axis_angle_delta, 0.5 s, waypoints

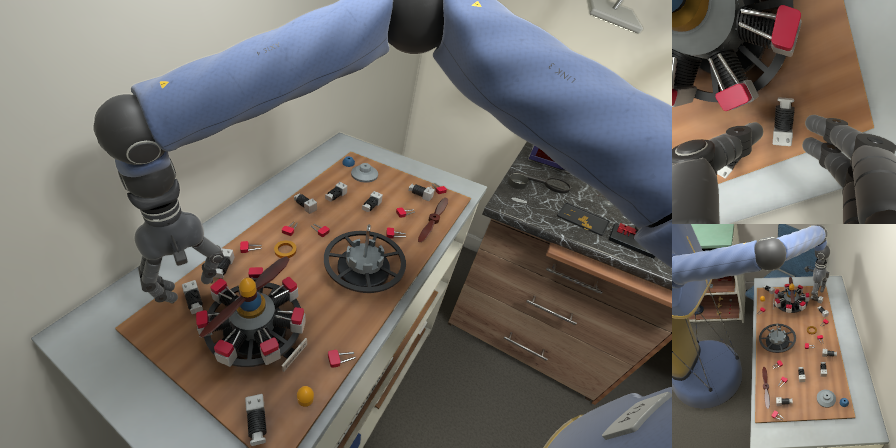R 792 154 75, 0 -1 -100, 22 97 -1, 49, tips 0 -37 177, 15 35 178, -15 35 179. Base. Camera 249 267 672, 54 -51 -66, -66 -75 4

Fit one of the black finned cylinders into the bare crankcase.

position: 0.0 0.0 -2.3; rotation: 0.16 -0.28 -0.95 0.9; gripper: 3.1; thumb: 0.0 1.0 0.0; index: 0.0 -0.9 0.0; middle: 0.0 -1.1 0.0
base: 0.0 0.0 0.0
